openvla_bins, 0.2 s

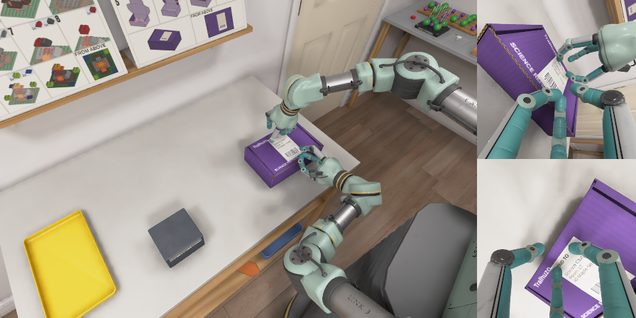R 132 -97 983, -17 41 90, 57 78 -25, 44, tips 0 -30 146, 26 15 146, -25 15 146. L 220 -8 916, -55 -44 71, -16 -78 -61, 14, tips 0 32 146, 6 4 143, -4 5 144. Base. Camera 1624, 2 -59 -80

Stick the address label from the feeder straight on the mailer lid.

128 128 128 128 128 128 94 128 128 128 128 128 128 128 128 128 118 131 120 124 131 126 45 128 128 128 128 128 128 128 128 128 128 128 128
